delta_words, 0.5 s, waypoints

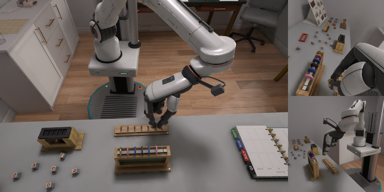R 44 490 273, -9 94 -33, -99 -6 11, 0, tips 21 56 176, 24 76 179, 9 62 94, -14 58 84, -30 58 76. Camera 657, 0 78 63, 100 0 0

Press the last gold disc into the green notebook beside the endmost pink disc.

R right 21 down 2 near 72 tipnear 1t501509497i501490497m500501495r499503496l500501497
